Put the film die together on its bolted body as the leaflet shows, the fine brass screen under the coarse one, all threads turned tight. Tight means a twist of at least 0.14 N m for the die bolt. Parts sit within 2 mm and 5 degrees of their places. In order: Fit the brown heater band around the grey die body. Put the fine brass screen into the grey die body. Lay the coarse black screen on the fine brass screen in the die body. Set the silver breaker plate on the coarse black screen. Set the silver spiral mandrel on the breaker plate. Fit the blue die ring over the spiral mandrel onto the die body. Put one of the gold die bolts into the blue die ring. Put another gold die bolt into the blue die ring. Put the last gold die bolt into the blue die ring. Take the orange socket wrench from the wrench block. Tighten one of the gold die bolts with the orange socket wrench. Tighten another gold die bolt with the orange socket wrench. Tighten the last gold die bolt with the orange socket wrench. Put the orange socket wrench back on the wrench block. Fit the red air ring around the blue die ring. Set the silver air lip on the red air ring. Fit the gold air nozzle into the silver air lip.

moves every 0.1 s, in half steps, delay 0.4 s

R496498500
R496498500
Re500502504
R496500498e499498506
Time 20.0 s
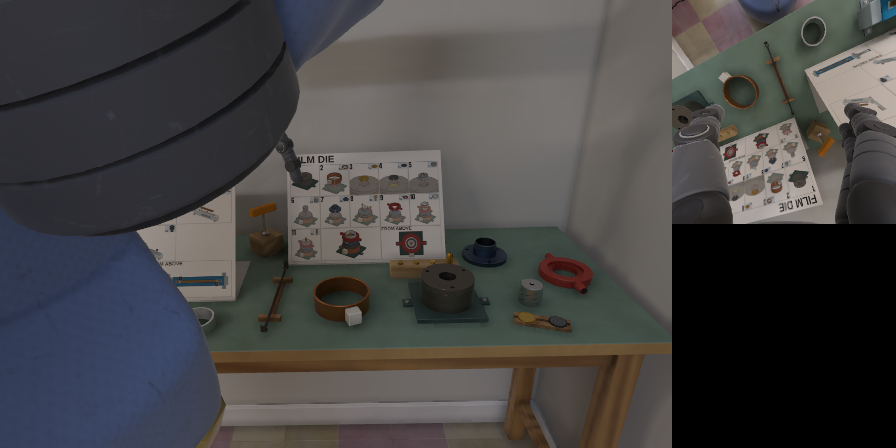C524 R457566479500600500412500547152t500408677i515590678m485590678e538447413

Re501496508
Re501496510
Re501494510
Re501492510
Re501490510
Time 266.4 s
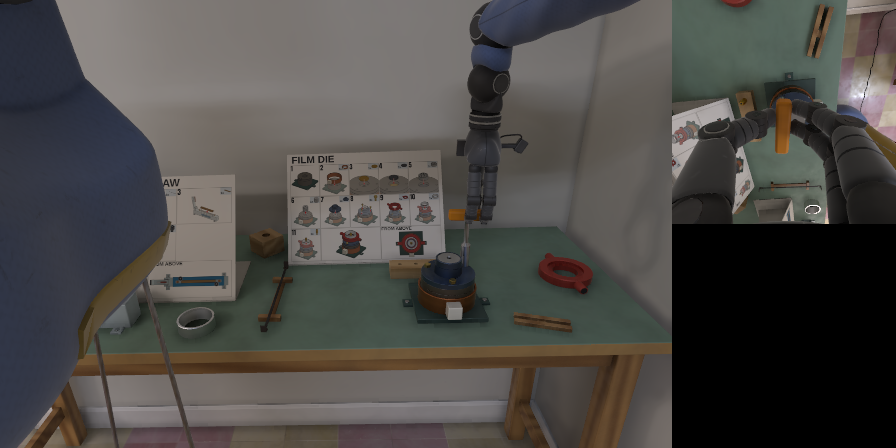C524 R570593473500600500466500406014t500481676i515517678m485517677e599475374

R484496495500592500500
R484496497500594500500
R486496499500592500500e499502508
R486496501498592500500
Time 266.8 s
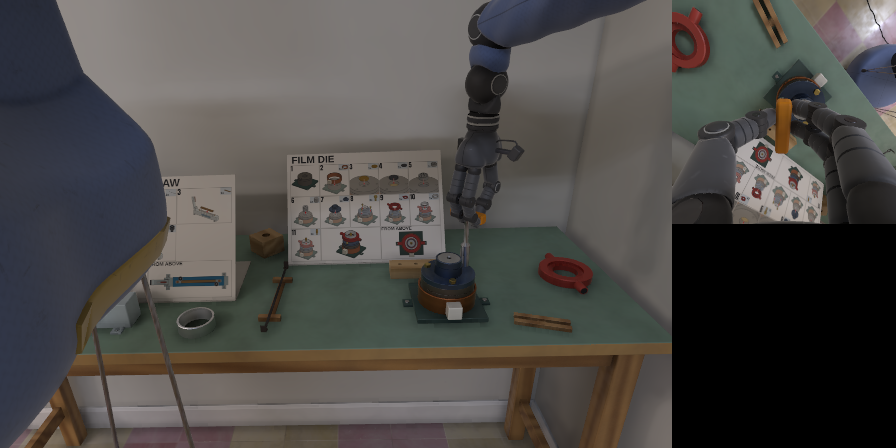C524 R568593471500600500414500450014t500481676i515517678m485517677e600476372

R486494503500594500500
R488496505500594498500
R490496505500592498500e497506514
R491496507500592500500e497504514
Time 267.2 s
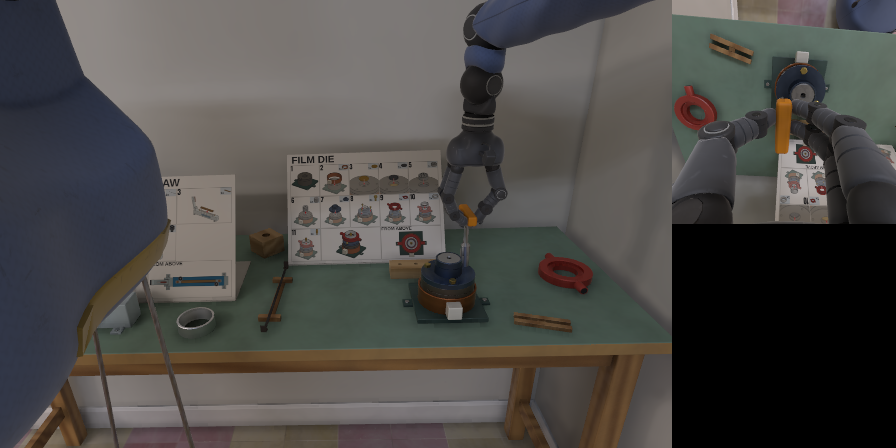C524 R566593471500600500402500518014t500481676i515517678m485517677e599477373

R493496509500592500500e497506510
R493496509500594500500e497508512
R495496510500596498500e497506510
R497496510500596498500e497508508
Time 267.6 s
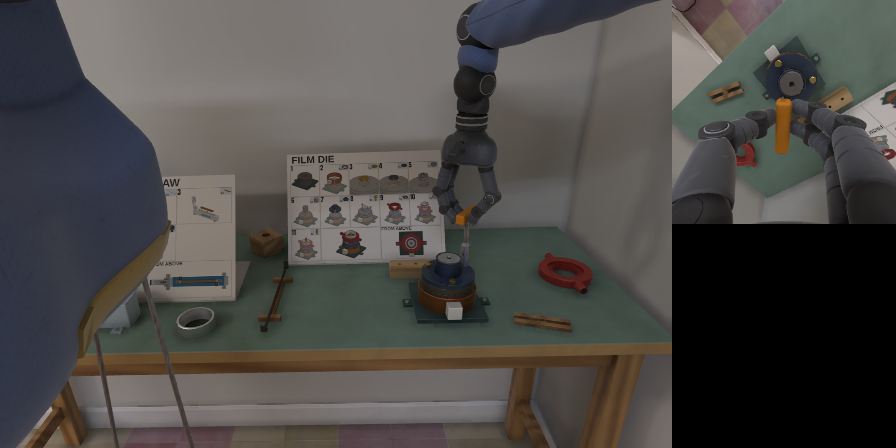C524 R564593472500600500437500577014t500481676i515517678m485517677e599478375

R499496510500596498500e497506508
R503496510500596498500
R505496508500596498500
R507496507500596500500
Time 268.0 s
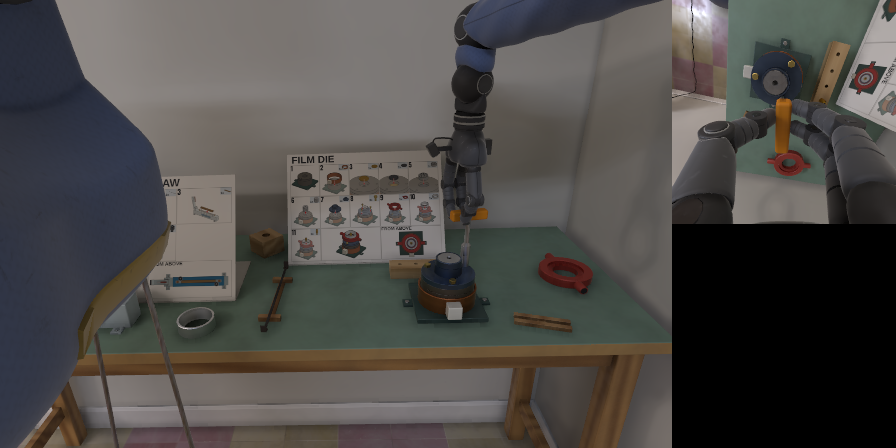C524 R563593475500600500495500600014t500481676i515517678m485517677e598479377

R506494505502582500500
R502488500502546498500e500500502
R498484498e500492504
R496480500
